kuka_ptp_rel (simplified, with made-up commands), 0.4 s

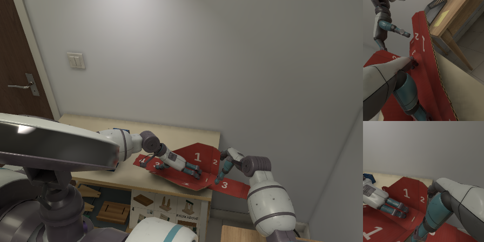R joints 42 38 -31 94 62 -53 24, 744 -157 920, -4 54 -84, 98 16 5, 119, tips 21 -14 152, 29 131 153, 6 130 154. L joints 68 34 -77 83 81 -42 -55, 737 40 817, 30 0 -96, -5 100 -1, 119, tips 21 45 129, 29 -161 129, 6 -161 131. Torso joints 542. Base. Camera -170 -313 1913, 74 27 -62, 34 -94 0

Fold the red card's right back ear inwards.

R: PTP_REL {A1 -4.17, A2 2.93, A3 0.14, A4 7.68, A5 -4.40, A6 -0.83, A7 4.69}
L: SET_index({index_x 0.4, index_y 1.0, index_z 0.6})
